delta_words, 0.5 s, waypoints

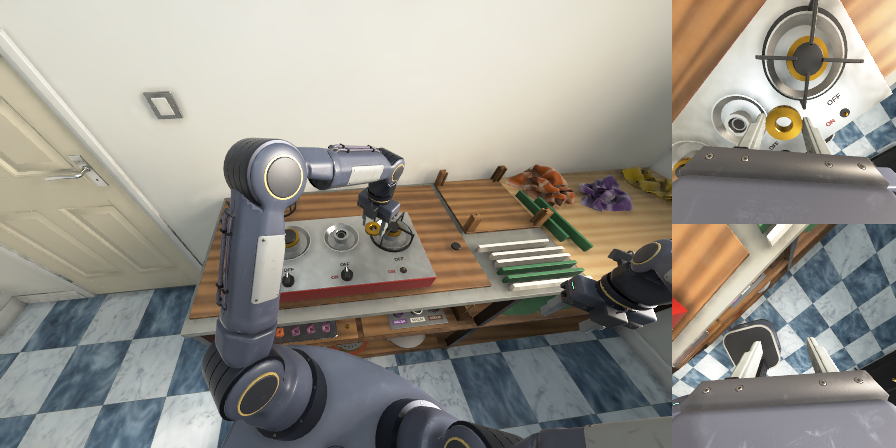R 520 522 177, 0 100 0, 88 0 -48, 64. L 118 532 460, 0 100 0, 75 0 -67, 51. Base. Head 19 48. Camera 1546, 0 75 66, 100 0 0

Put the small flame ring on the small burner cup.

R right 0 tipaway 0 L left 93 down 18 away 27 tipaway 0 close 10 B500500500 E499500
